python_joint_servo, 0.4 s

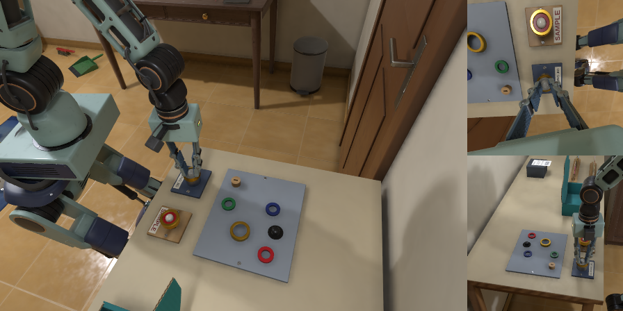R joints -4 14 -16 131 7 35 74, 375 -65 55, 1 0 -100, -100 1 -1, 26. Torso joints 293. Camera 563 -501 600, -11 66 -74, 99 9 -7
arm.servo_j([-0.065, 0.252, -0.276, 2.283, 0.121, 0.613, 1.284])
arm.gripper.move(0.026)
torso.move(0.293)

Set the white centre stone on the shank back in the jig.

arm.servo_j([-0.056, 0.237, -0.286, 2.246, 0.110, 0.666, 1.277])
arm.gripper.move(0.045)
